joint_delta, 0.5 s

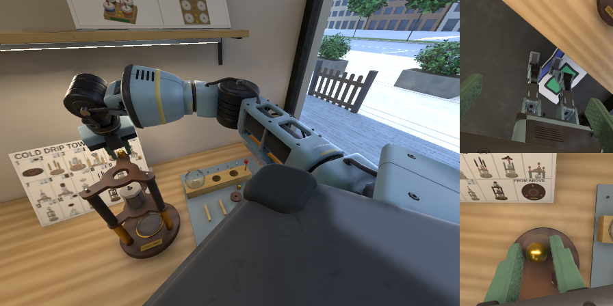R joints 111 26 -90 80 -104 86 -114, 611 -158 322, 37 -8 -93, -21 -98 0, 29. L joints 119 37 -64 114 119 -115 87, 329 159 468, 0 0 -100, 0 -100 0, 110. Torso joints 496. Base. Head -50 38. Camera 97 -66 634, 51 -60 -62, -77 -64 0

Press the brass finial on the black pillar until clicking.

R519493510479514518482500 E500499
